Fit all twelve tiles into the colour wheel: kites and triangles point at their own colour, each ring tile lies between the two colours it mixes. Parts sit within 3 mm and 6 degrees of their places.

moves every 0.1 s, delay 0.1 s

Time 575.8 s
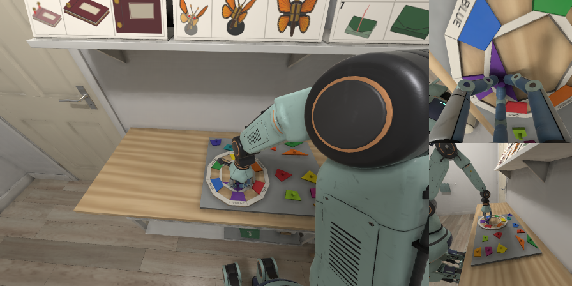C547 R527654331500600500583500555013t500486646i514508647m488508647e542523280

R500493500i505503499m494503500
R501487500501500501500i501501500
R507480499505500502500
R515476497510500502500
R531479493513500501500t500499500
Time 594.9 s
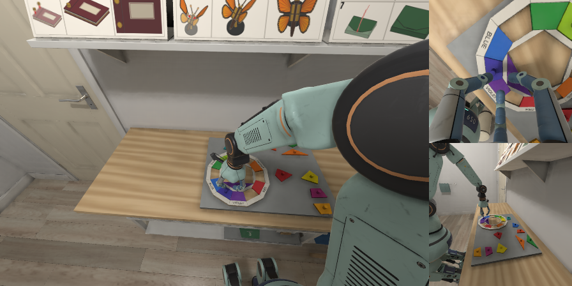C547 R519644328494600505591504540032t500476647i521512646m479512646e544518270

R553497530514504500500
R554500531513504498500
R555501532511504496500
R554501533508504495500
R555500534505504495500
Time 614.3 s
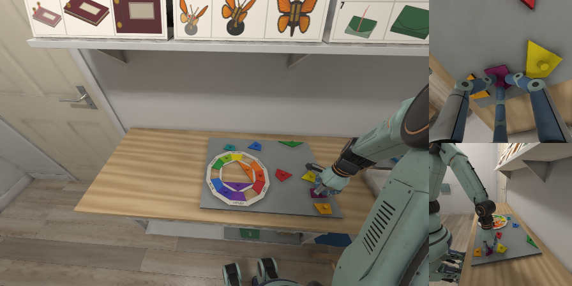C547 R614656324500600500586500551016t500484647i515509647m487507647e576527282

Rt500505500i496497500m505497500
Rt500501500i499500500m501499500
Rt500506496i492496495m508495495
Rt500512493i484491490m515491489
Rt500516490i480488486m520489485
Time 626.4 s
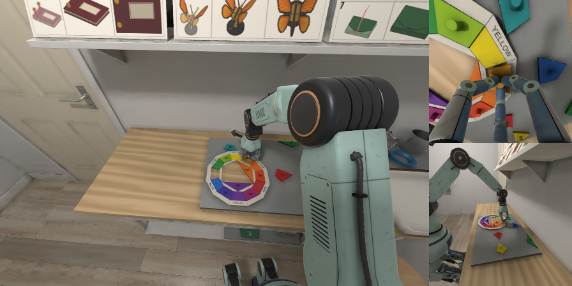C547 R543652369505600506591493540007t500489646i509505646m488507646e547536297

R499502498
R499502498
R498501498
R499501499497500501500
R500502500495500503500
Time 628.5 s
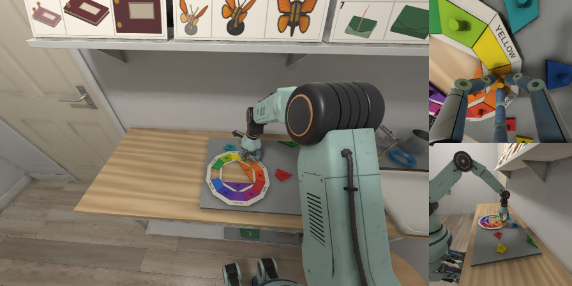C547 R543654369499600498592502540024t500479646i517510646m482510646e548540301

R501487501502499500500i502501501
R506480502508497500500
R514476504514493499500
R529479510520484496500
R543484517524475492500
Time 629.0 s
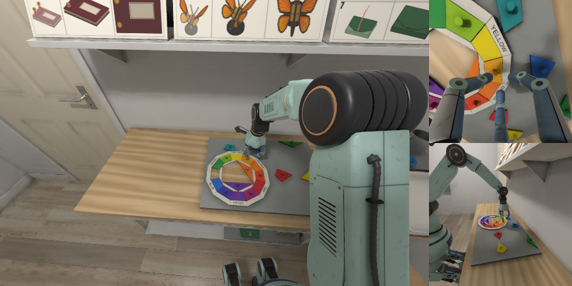C547 R548645371500599513588493548032t500476646i520512647m479512646e549533294

R553492521522470487500
R561498525519468481500
R563501527511469479500
R564501527502469478500
R563501527494470479500
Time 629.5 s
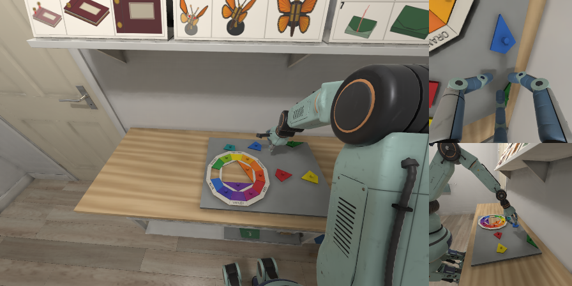C547 R579642384510589545542455579031t500476646i520512647m479512646e558530290

R563503528487471482500
R557507526481473488500
R549510523476476494500
R535512517476483500500
R523513511480490503500
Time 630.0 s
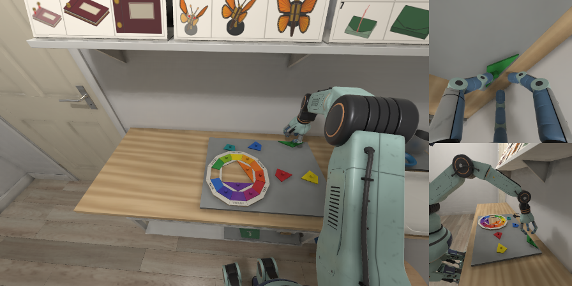C547 R608645397510597521487480597031t500476646i520512647m479512646e573549306

R511511505487496502500
R503508501494499501500
R499504500
R499502500500500500500
hold
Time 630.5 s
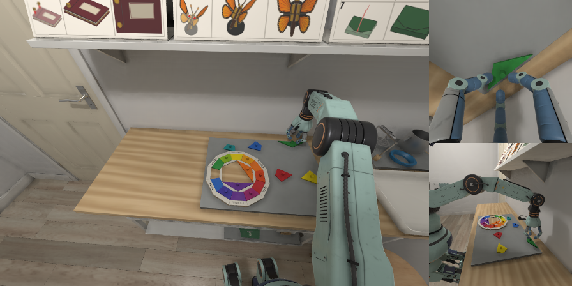C547 R613649398506600505481496598031t500476646i520512647m479512646e580569315

R500500501
hold
R500500500
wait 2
R499505500t500504500i495497500m503498500
R498509500500501500500
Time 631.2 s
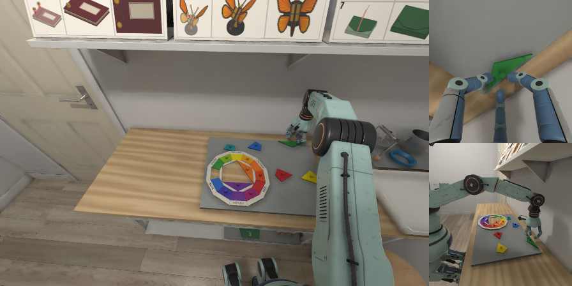C547 R613650399506600505481496598031t500476646i520512647m479512646e580569315

R497512501t500504501i495497500m503498501
R497513501t500504500i495497499m504498500
R499511500t500505500i495497500m504498500
R500507500t500505500i496497500m505497500
Rt500505500i496498500m504498500
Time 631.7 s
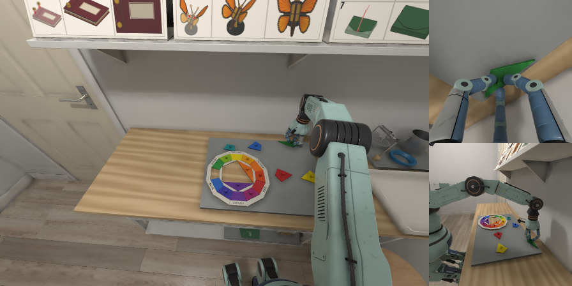C547 R612656399506600505482496598016t500484647i512507647m484509647e579571316

Rt500505500i495497500m504498500
Rt500505500i497499500m505497500
Rt500501499i498499499m501499499
Rt500506497i491495495m509495495
Rt500511493i484491489m516491490
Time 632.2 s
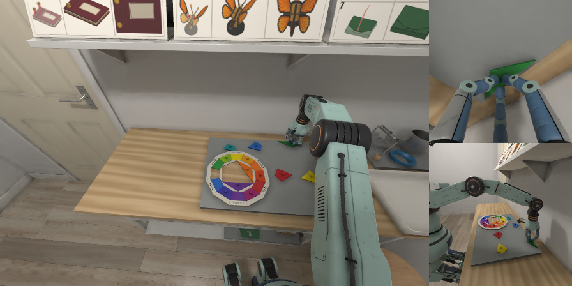C547 R611656399506600505482496598010t500488647i510506647m487507647e579572316

Rm515492491
R500496500i485492491
R500491500t500510495
R498484499500501500500
R494481497500504500500
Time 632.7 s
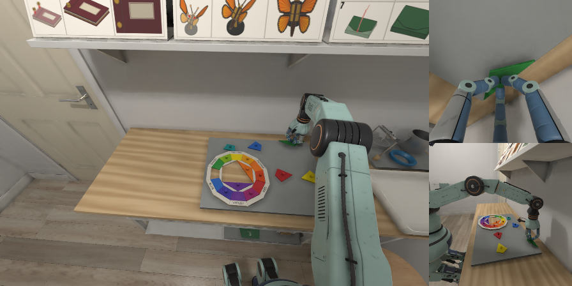C547 R611653399506600505482496598007t500489646i509505646m488507646e579571316

R482480492500511500500
R469483486500519500500
R454488480500528500500t500511495i485492491m515492491
R444494475500535500500
R439497473500539500500t500512494i483491489m517491490
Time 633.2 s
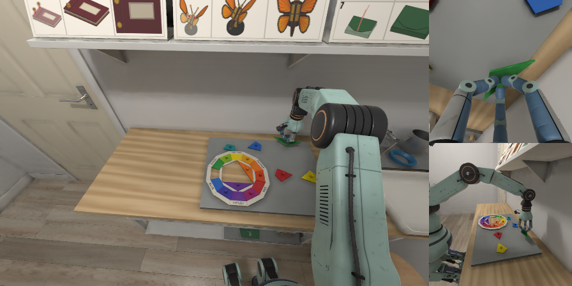C547 R595645391508600503517495598007t500489646i509505646m488507646e571556311

R439499472499539501500t500514492i481490487m519490488
R438500472499539501500t500515492i480489486m520489487
R438500472500540500500
R438499472500540499500t500514492
R437499472500540499500
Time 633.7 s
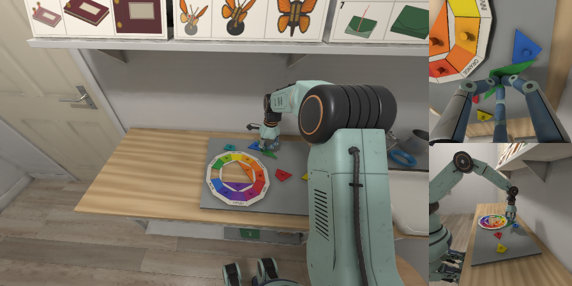C547 R562645376508600497579495562006t500490646i509505646m488507646e555542303

R438500473499539498500
R440501474499538496500
R441502474499537495500
R445504475499535494500
R454507480500529494500
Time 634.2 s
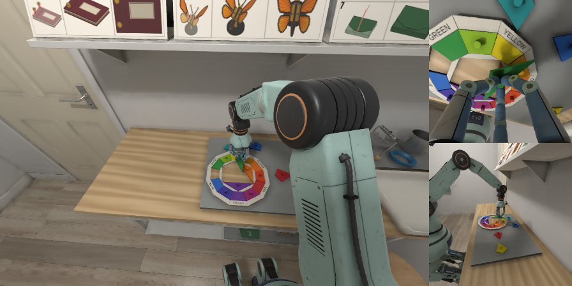C547 R529645361511599490599488496006t500490646i509505646m488507646e541537297

R466509485500521495500
R480510491500513497500
R490509496499507498500t500512494i483491489m517491489
R497507499t500510495i485492491m516492491
R499505500t500509495i486493491m515492491
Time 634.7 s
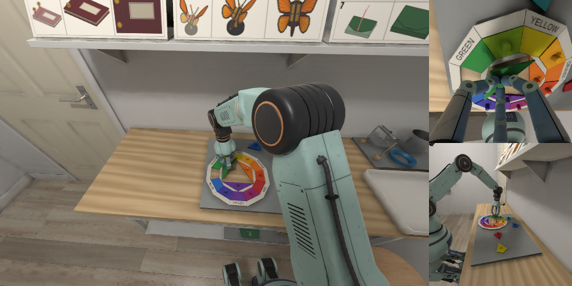C547 R516650355515598485593481468007t500489646i509505646m488507646e533540298

hold
R500501500t500510495m514492492
hold
hold
hold
R501500500499501498500
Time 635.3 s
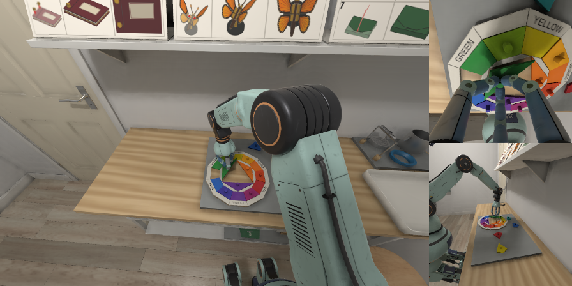C547 R516651355515598485593481468007t500489646i509505646m488507646e532540298

R501501500498502497500
R500503500
R500505500
R500504500
R499503501
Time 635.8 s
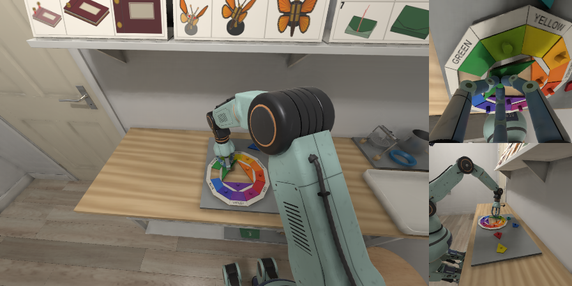C547 R516652355517597483592478467007t500489646i509505646m488507646e531542300

R498502502
R497501502
R499501500503500504500
R502502499506500508500i485492491m516492491
R503503498507500510500t500511494i483490489m518490489
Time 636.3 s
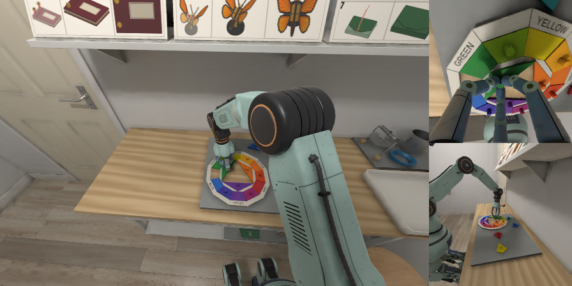C547 R515653355513598486592482466007t500490646i509505646m488507646e532542300

R502503498506500509500t500509495i485492491m515491491
R501503499
R500502500501500502500
Rt500510495m516491491
Rt500511494i483491489m518490489
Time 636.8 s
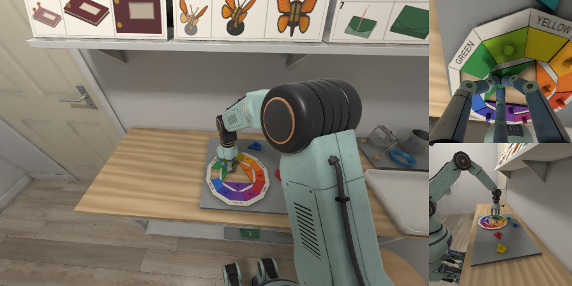C547 R516654355503600493594494465007t500490646i509505646m488507646e535537296

Rt500513493i481490487m520488487
Ri480489486m521488486
Rt500510495i484492491m516491491
Rt500503498i495497497m506497497
R499500500t500499500i501501500m499500500
Rt500497500i503501500m497501500
R500500500t500495500i504502500m496502500
R500499500t500488501i511506500m490505500
R500497500m493504500
R500493500i506504500m496502500
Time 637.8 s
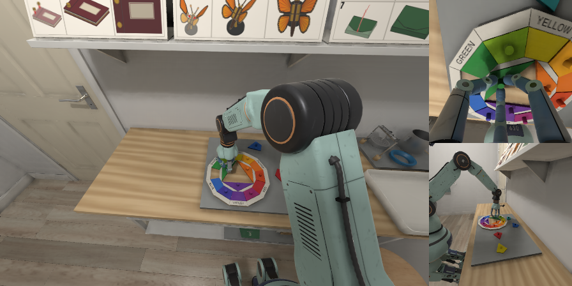C547 R516654355503600493594494465019t500483646i514509647m483510647e536537296

R501487500502500501500i502501500
R505480503509502503500
R511476508517505505500
R524479518524511507500
R535485529527517508500
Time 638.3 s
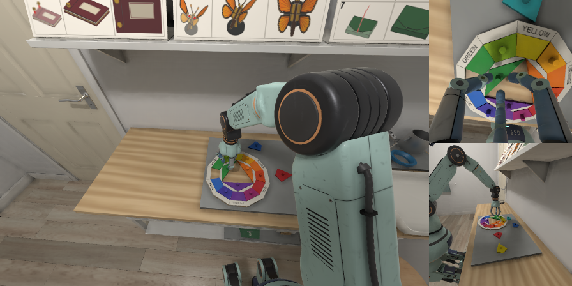C547 R518646357499600506592503462032t500476647i521512647m479512647e539530288

R544492538524521508500
R547498542516523507500
R549501545508524506500
R549503545500524506500
R545507542489522504500
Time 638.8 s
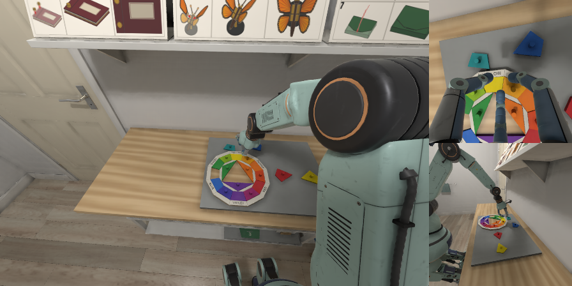C547 R541642378497591541569531435032t500476647i521512647m479512647e548528287

R539511537480519503500
R528513529476514502500
R517513518477509501500
R509510508483505500500
R503507502491502500500
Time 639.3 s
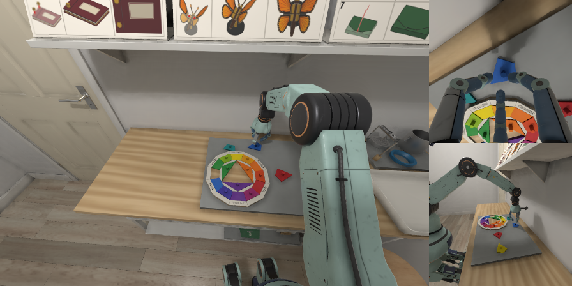C547 R559647394500600508545507411032t500476647i521512647m479512647e555551309

R500504500
hold
hold
hold
hold
R500505500t500505500i496497500m504497500
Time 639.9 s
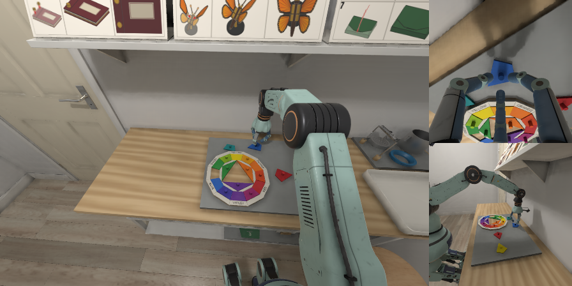C547 R559649395500600500543500410032t500476647i521512647m479512647e556557313

R499510499
R499512499t500505500i496498500m505497500
R499512499t500505500i495498500m505497500
R499510499t500505500i495498500m505498500
R500507500t500505500i495497500m505497500
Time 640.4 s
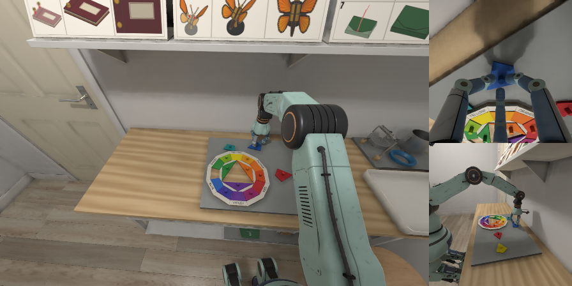C547 R559654394500600500543500410020t500483647i516509647m484509647e555558314

R500504500t500505500i495497500m505497500
Rt500505500i495497500m505497500
Rt500505500i500500499m501500500
Rt500506497i492495495m508495495
Rt500511493i484491490m516491490
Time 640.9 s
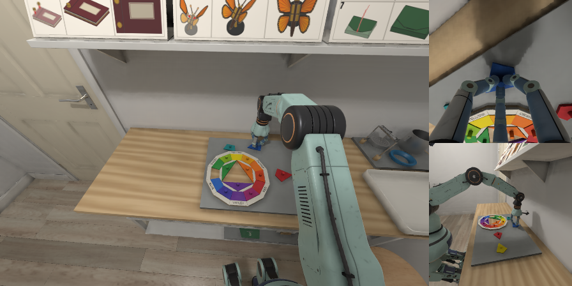C547 R559656394500600500543500410009t500489648i512507648m488507648e555559315

Rt500515490i478487485m522487485
R500499500i479488486m521488486
R500495500
R500491500
R499486498
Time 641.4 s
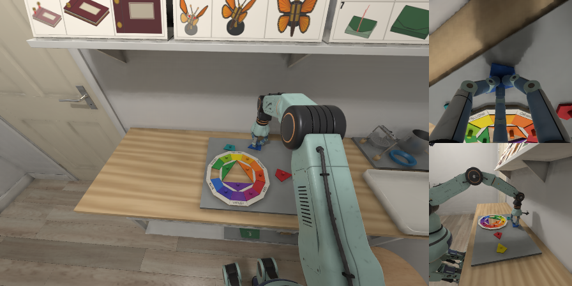C547 R559655394500600500543500410006t500490646i511506646m489506647e555559314

R496481495500499500500
R488480484500497500500
R478482471500496500500
R468488458500494499500
R461494449500492499500
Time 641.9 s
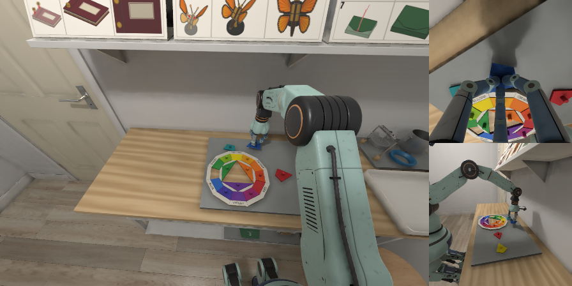C547 R554646387500600500546500411006t500490646i511506646m489506647e553548308

R457498443500492499500
R457499442500492498500
R458501444500492498500
R461504449500493498500
R468506458500494498500i479490487m521489486
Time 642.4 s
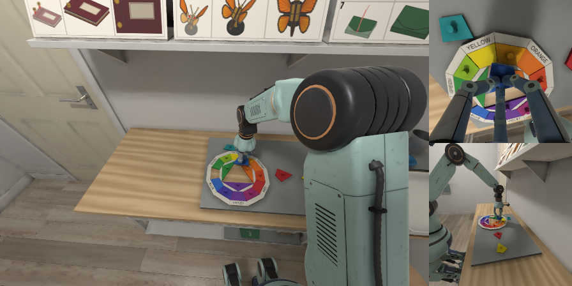C547 R532645358503600502559500419006t500491646i511506646m489506647e543530289

R476508469500495498500
R486509482
R493510491499499500500
R497508497
R499505499
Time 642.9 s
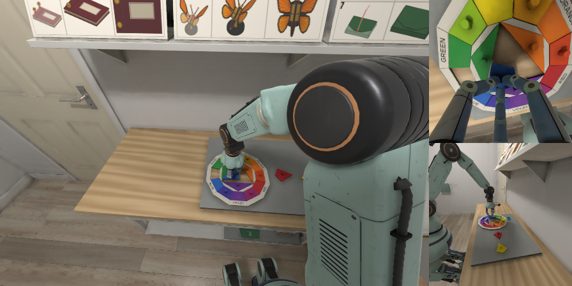C547 R520649343506600503564498424006t500491646i511506646m489506647e539526283

R500502500
hold
hold
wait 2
R501503501499501499500
R501505501498503499500t500513492m522490485
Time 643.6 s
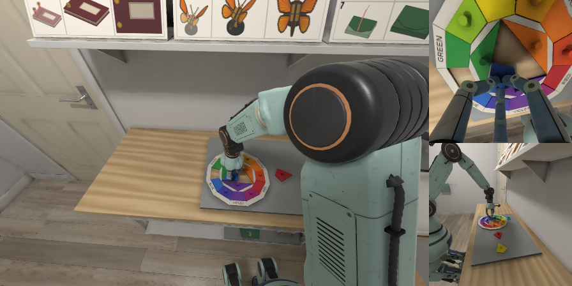C547 R520651343506600503564498423006t500491646i511506646m489506647e538527284

R500504501
R499503500
R497501499
R497501498
R499502499499500502500
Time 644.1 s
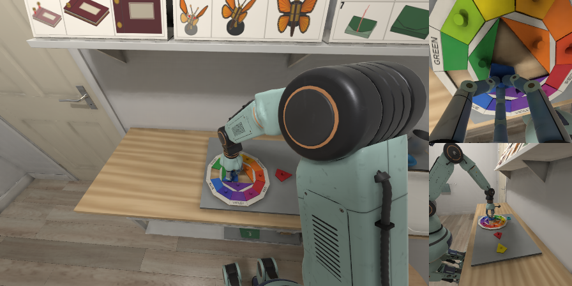C547 R520653343507600501562496422006t500490646i511506646m490506646e538528286

R500503500498500504500
R501504501498500504500
R502504501498500504500t500513493i478491487m521490486
R501503500
hold
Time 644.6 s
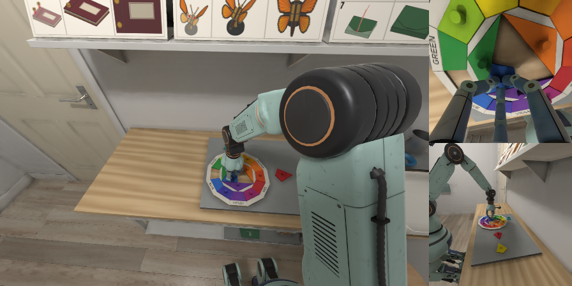C547 R520654343501600498563498422006t500490646i511506646m490506646e539529287

hold
Rt500507497i489495494m511495494
R500500500t500501500i499500500m501500500
Rt500498500i502501500m498501500
Rt500496500i503502500m497502500
R500500500t500489499i508505499m492505499
R500498500t500488500i510506500m491505500
R500493500t500492500i506504500m493504500
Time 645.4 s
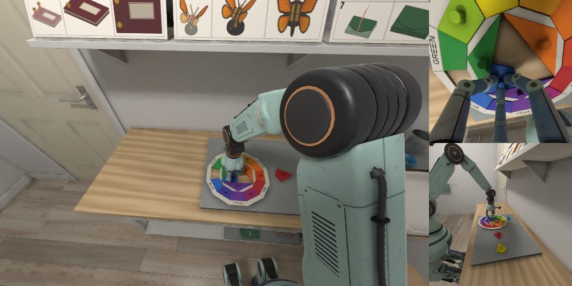C547 R520654343501600498563498422017t500484646i515508646m486509647e539529288

R501487500502500501500m497501500
R507480500507496502500
R516476499512490502500
R533479500517479500500
R548484502520468497500
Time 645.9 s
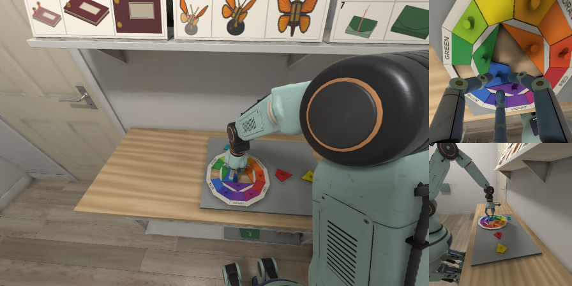C547 R523646343498600508568507427031t500477646i521512646m479512646e543523279

R557492503516463492500
R561497503512462487500
R562501504506461484500
R562502505500461482500
R560504505494463484500
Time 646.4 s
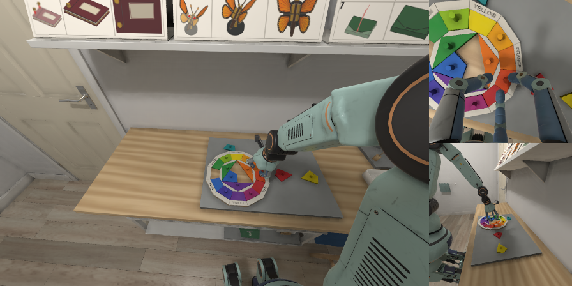C547 R553642345499595532599505488031t500477646i521512646m479512646e552517269

R557508506486465488500
R546512506481471493500
R531514505480480498500
R518512503484489501500
R508509501491495501500
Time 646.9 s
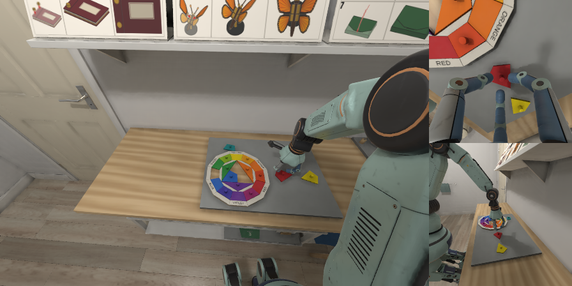C547 R579646347501600509589495546031t500477646i521512646m479512646e560524282

R502506500496499500500
hold
hold
hold
hold
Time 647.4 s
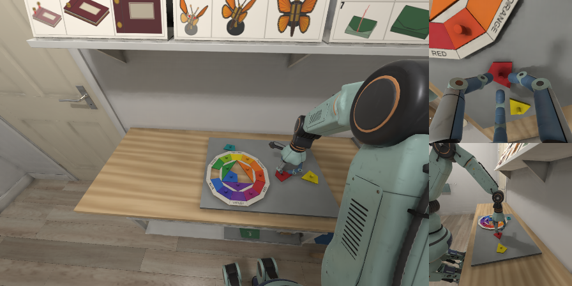C547 R582649347500600500587500549031t500477646i521512646m479512646e562528287

hold
R501505500t500504500i496497500m504498500
R501511500
R501513500m504498500
R501513500t500504500i496498500m504498500
R501511500i496498500m504498500
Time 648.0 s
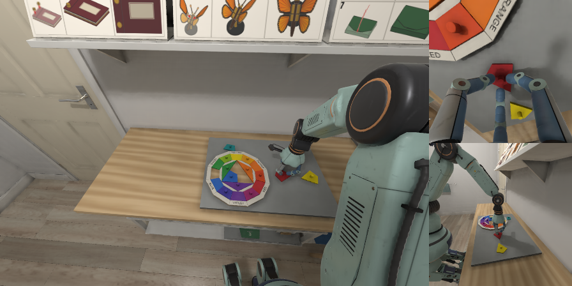C547 R582654347500600500587500549023t500480646i517510646m483510646e563529289

R500507500t500504500i496498500m504498500
R500503500t500504500i496498500m504498500
Rt500504500i496498500m504498500
Rt500504501i496497500m504497500
Rt500504501i496497500m502499500
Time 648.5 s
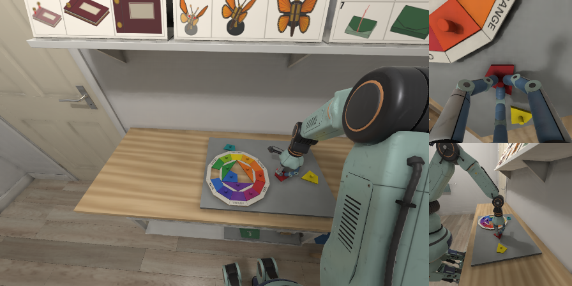C547 R582656347500600500587500549011t500487646i512507647m488507647e564531290

Rt500502498i495497497m505497497
Rt500508494i488493492m513493492
Rt500514491i481490487m519489487
R500496500t500515492i481490487m520489487
R499491499500501500500
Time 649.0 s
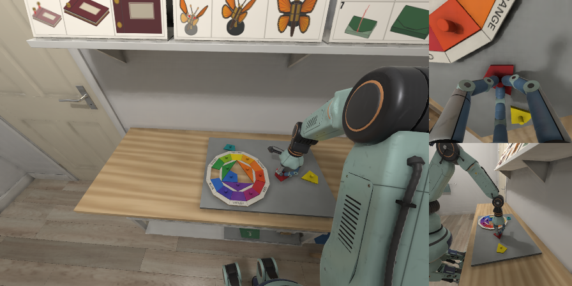C547 R582656347500600500587500549007t500488645i510505646m490506646e564531290

R498484499
R494480499500502500500m519489488
R480480498500507501500
R465482496500513501500
R449489494500518501500
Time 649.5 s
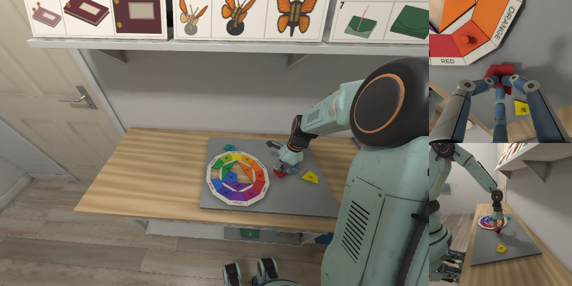C547 R576647346500600501591500542007t500488645i510505646m490506646e561526285

R437495493501522502500
R434500492501524503500
R438503493501523503500
R449507494501518503500
R460509495501514503500
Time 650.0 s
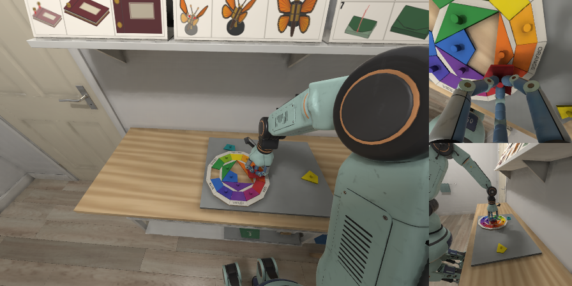C547 R544646343497600503600503503007t500488645i510505646m490506646e550522280

R476510497501509503500
R489510499500504502500
R496508499
R499505500500500501500
hold
